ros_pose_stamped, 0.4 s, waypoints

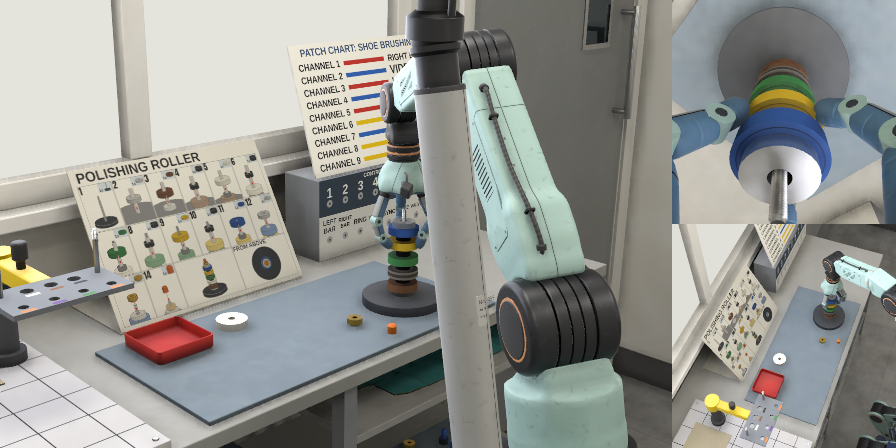R 491 -243 934, -1 0 -100, 94 35 -1, 49, tips 0 -34 146, 27 15 146, -28 16 146. Base. Camera -673 877 1457, 74 -61 -29, -64 -77 0
pose: {position: {x: 0.4908, y: -0.2434, z: 0.9340}, orientation: {x: -0.572, y: -0.821, z: 0.005, w: 0.003}}
gripper: {position: 0.0486}
thumb: {thumb_x: 0.0000, thumb_y: -0.0337, thumb_z: 0.1464}
index: {index_x: 0.0271, index_y: 0.0152, index_z: 0.1462}
middle: {middle_x: -0.0276, middle_y: 0.0162, middle_z: 0.1464}
base: {forward: 0.0000, left: 0.0000, turn_left: 0.000}

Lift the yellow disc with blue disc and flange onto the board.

pose: {position: {x: 0.4960, y: -0.2365, z: 1.0211}, orientation: {x: -0.572, y: -0.820, z: 0.005, w: 0.002}}
gripper: {position: 0.0341}
thumb: {thumb_x: 0.0000, thumb_y: -0.0206, thumb_z: 0.1429}
index: {index_x: 0.0115, index_y: 0.0067, index_z: 0.1397}
middle: {middle_x: -0.0104, middle_y: 0.0060, middle_z: 0.1400}
base: {forward: 0.0001, left: -0.0001, turn_left: 0.000}
